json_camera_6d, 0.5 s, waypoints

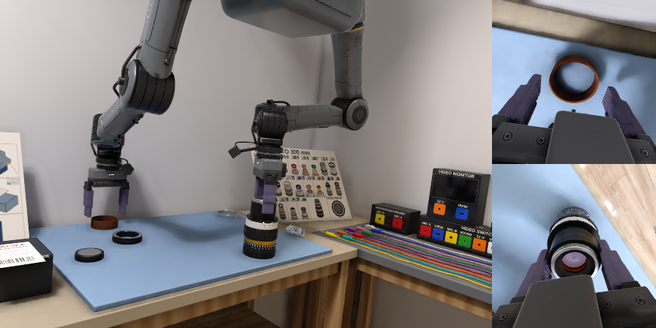R 45 106 987, -9 99 9, 22 11 -97, 66. L -400 133 1101, -10 99 9, 74 1 67, 89. Base. Camera 334, 9 -99 -10
{"right": {"position": [0.045, 0.106, 0.987], "rotation": [0.970, 0.068, 0.233, 0.224, 0.112, -0.968], "gripper": 0.066}, "left": {"position": [-0.400, 0.133, 1.101], "rotation": [-0.667, -0.132, 0.733, 0.739, 0.009, 0.674], "gripper": 0.089}, "base": [0.000, 0.000, 0.000]}

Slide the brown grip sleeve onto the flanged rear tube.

{"right": {"position": [0.045, 0.109, 0.987], "rotation": [0.711, 0.137, -0.689, -0.696, -0.001, -0.718], "gripper": 0.052}, "left": {"position": [-0.404, 0.160, 1.105], "rotation": [-0.667, -0.131, 0.733, 0.739, 0.009, 0.674], "gripper": 0.059}, "base": [0.000, 0.000, 0.000]}
